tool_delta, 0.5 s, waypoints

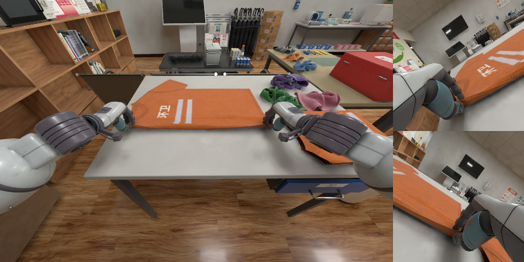R 313 386 419, 0 90 43, 0 -43 90, 3, tips 22 47 152, 31 69 156, 6 71 153. L -291 385 417, 0 91 42, 0 42 -91, 4, tips 20 -47 152, 31 -69 154, 6 -73 154. Base. Head 0 46. Camera 1217, 0 72 70, 100 0 0

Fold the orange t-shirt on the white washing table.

R500501498500500500552t500473501i499526498m500524501 L500499498500500500552t501529501i499474500m500479501 B500500500
